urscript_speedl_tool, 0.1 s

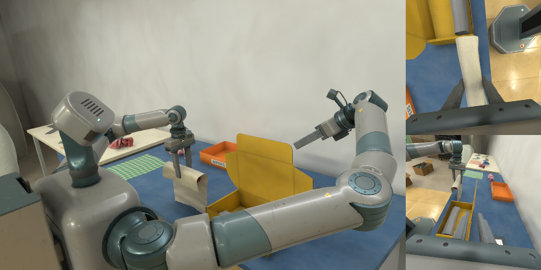R 294 389 996, -55 58 60, 74 0 68, 25. L -143 561 1229, 0 100 0, -74 0 -68, 51. Base. Camera 751, -3 31 95, 99 11 0

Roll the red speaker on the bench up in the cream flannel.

speedl(in_tool([0.000, 0.000, 0.000, 0.00, 0.00, 0.00]), a=5) # right
rq_move(205) # right
speedl(in_tool([0.002, -0.097, 0.067, 0.00, 0.00, 0.00]), a=5) # left
rq_move(184) # left
set_base([0.000, 0.000, 0.00])
